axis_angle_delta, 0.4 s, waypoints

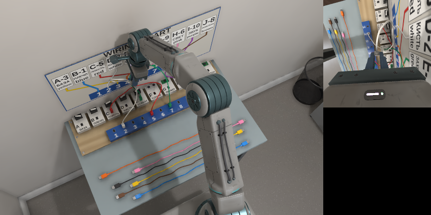R 653 47 276, -3 20 -98, 100 -8 -5, 14. Base. Camera 41 237 1358, 39 -20 -90, -44 -90 1

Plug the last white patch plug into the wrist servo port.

position: 2.3 2.7 -10.1; rotation: 0.97 -0.19 0.17 15.2; gripper: 0.0
base: 0.0 0.0 0.0
